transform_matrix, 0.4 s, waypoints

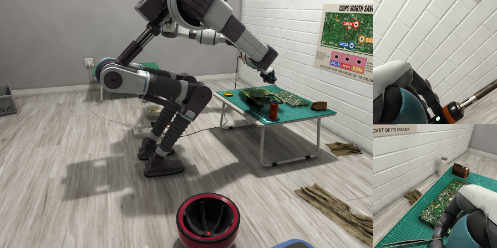R 822 191 334, 37 3 -93, 16 -99 3, 0, tips 25 48 133, 28 66 135, 9 56 78. L 844 549 426, 23 30 -92, -97 -2 -25, 17, tips 22 -39 154, 32 -76 153, 5 -76 151. Base. Camera -276 -1387 843, 28 88 -39, 95 -31 -2
right matrix: 0.913 0.163 0.375 0.822 0.164 -0.986 0.030 0.191 0.374 0.034 -0.927 0.334; gripper: 0.000; thumb: 0.025 0.048 0.133; index: 0.028 0.066 0.135; middle: 0.009 0.056 0.078
left matrix: 0.099 -0.968 0.233 0.844 -0.952 -0.024 0.304 0.549 -0.288 -0.252 -0.924 0.426; gripper: 0.017; thumb: 0.022 -0.039 0.154; index: 0.032 -0.076 0.153; middle: 0.005 -0.076 0.151
base: 0.000 0.000 0.000

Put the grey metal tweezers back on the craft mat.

right matrix: 0.918 0.162 0.361 0.824 0.165 -0.986 0.024 0.191 0.360 0.037 -0.932 0.327; gripper: 0.001; thumb: 0.025 0.050 0.132; index: 0.028 0.064 0.134; middle: 0.009 0.055 0.082
left matrix: 0.099 -0.968 0.233 0.844 -0.952 -0.024 0.304 0.548 -0.288 -0.252 -0.924 0.426; gripper: 0.002; thumb: 0.023 -0.056 0.149; index: 0.031 -0.068 0.150; middle: 0.006 -0.070 0.149
